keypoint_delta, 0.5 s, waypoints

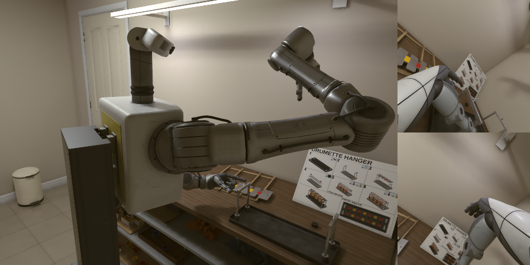R 404 107 988, 18 96 22, 63 -29 73, 104, tips 8 -18 129, 25 120 131, 6 121 131, -11 121 127. L 184 544 1070, 76 1 -65, -65 0 -76, 73, tips 9 10 133, 16 -112 134, 7 -47 81, -11 -43 76. Base. Camera 691, 0 27 96, 100 -2 0

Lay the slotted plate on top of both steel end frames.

R500500500t500499500i500500499r500500501 L507457549514557521489557501t502489501i500512501m500500500r500500495 B500500500
